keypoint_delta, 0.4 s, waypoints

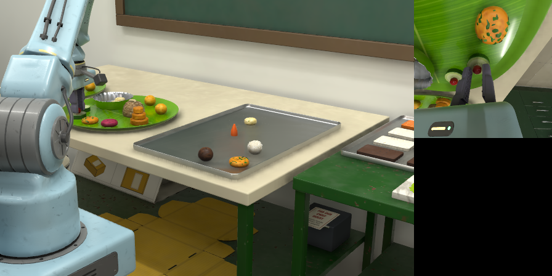R -337 402 1444, 0 100 0, -34 0 -94, 20. Camera 435, 0 32 95, 100 0 0

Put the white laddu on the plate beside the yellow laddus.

R531472479
